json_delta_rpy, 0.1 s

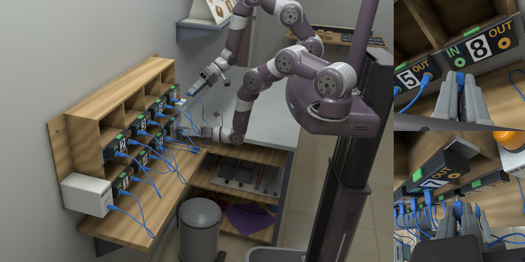R 533 -158 307, 68 36 -63, -20 -74 -64, 12. L 549 -74 149, 98 -16 -12, -20 -77 -61, 12. Base. Camera 434 1262 902, 4 -87 -48, -100 -7 3

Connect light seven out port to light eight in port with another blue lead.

{"right": {"position": {"x": 0.6, "y": 0.6, "z": 0.0}, "grip": 0.00}, "left": {"position": {"x": 0.2, "y": 0.9, "z": 0.0}, "grip": 0.00}}
